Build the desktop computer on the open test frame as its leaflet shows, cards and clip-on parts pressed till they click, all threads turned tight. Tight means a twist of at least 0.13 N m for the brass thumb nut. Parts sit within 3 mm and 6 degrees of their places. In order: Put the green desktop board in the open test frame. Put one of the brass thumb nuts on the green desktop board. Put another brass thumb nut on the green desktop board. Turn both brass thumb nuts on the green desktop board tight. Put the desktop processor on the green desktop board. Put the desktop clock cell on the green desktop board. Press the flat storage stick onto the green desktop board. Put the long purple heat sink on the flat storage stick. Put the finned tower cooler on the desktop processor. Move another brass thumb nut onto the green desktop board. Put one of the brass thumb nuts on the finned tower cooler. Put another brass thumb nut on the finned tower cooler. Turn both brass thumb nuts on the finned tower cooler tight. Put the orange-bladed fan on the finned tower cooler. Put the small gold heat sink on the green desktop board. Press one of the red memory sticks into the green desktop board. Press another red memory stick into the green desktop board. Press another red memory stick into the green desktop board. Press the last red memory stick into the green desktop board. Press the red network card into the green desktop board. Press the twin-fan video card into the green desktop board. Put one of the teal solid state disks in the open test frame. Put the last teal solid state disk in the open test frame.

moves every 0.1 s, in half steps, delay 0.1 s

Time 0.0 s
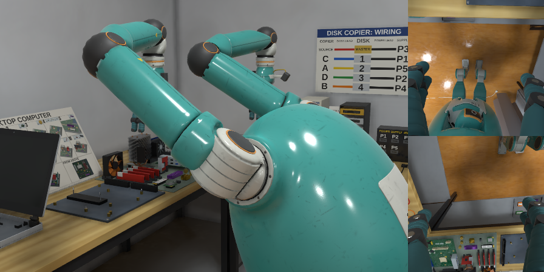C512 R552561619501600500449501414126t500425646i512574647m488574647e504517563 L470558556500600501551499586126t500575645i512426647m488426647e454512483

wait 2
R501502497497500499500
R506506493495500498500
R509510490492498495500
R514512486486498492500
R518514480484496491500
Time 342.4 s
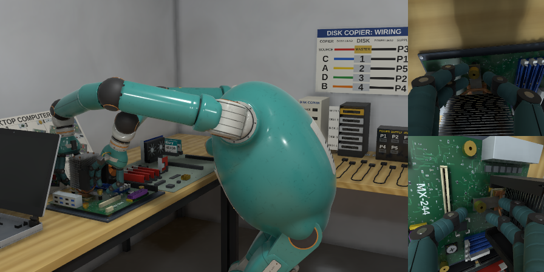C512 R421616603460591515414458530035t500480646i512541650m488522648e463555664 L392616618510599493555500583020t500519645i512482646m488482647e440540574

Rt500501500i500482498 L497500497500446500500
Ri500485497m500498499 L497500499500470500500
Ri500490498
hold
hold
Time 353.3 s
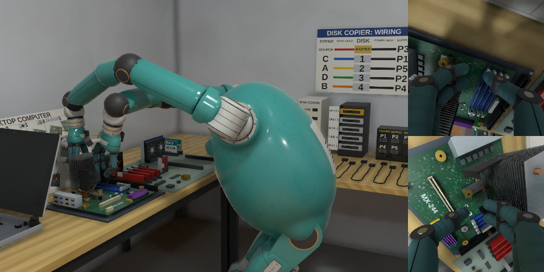C512 R422602602472591532440458568021t500481645i512518647m488518647e469550652 L396610632506599492523507597020t500519646i512482647m488482647e448524596

R532510505491500505500t500510496i500492497m500492497
R550516509484500508500t500502500i500499500m500499500
R560512522478502508500t500510496i500491497m500491497 L502500506499490503500
R564506546474508505500t500498502i500501501m500501501 L504496518499474503500e498504501
R563498566471512502500t500505499i500495499m500495499e472484618 L508492527498462505500e494508500
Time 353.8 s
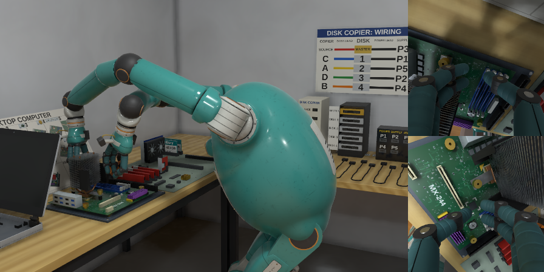C512 R431605604467592522442462572010t500487643i512513645m488514645e463549665 L396610632505600492520507598020t500519646i512482647m488482647e448524596

R558492587471516498500t500495503i500504502m500503502e483476630 L509492535498448505500e497510503
R553484600473518491500i500503501e493486640 L511492541498438505500e497514508
R549480608472520489500 L510490543498432507500e494516507
R547480606472522489500 L510490543498432507500e495516504
R547482606474522488500 L512490543498432507500e497512516
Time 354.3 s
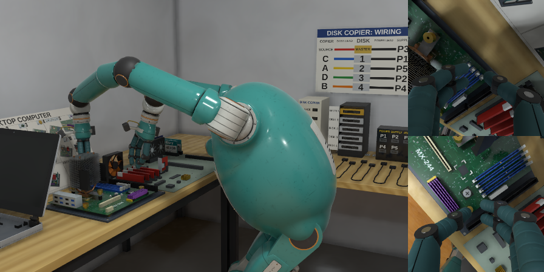C512 R447603627470596501453484587013t500484646i512514646m488514647e459547700 L398608642505600493471508595020t500519646i512482647m488482647e447527597

R545480607478522487500 L512492544500432504500e502510523
R543482608482522486500 L512492544500434504500e506506528
R537482610484524487500e568516624 L512490544500432504500
R533482609489526487500 L512490544500432504500
R529482611494528485500 L511490545500434504500e511508528
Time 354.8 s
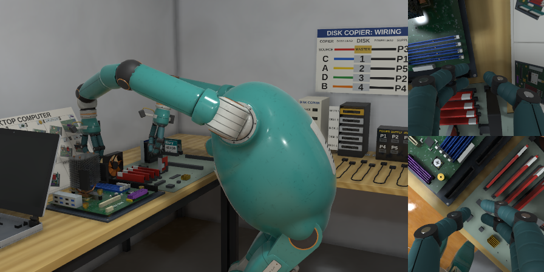C512 R459598655479597487472507596014t500484646i512515646m488514647e472550737 L401605654504600495420506560020t500519646i512482647m488482647e448529603

R525482612499530485500 L512490543500432504500e508510527
R521482612501530487500 L512492543500432504500
R518482611504530488500 L512490544500432504500
R521484612504530488500 L512492544500432504500
R521484612504530488500 L512492544501432504500e508516533
